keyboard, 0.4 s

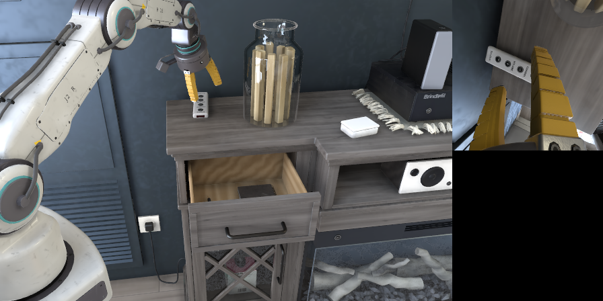R -73 409 1025, 16 91 38, 62 21 -76, 72. Camera 694, 0 52 85, 100 1 0

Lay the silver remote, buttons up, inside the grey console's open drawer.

> d1 f13 s1 i2 l1 x53
